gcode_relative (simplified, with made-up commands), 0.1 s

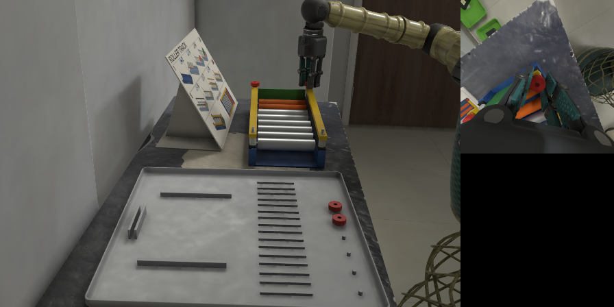R 436 -618 874, 0 0 -100, -60 80 0, 25. Base. Camera 720 989 1335, -1 -91 -41, -100 1 1

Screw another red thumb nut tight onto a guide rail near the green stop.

G91 G1 X0.0 Y0.0 Z0.0 A0.0 B-0.1 C-0.2 S37.9
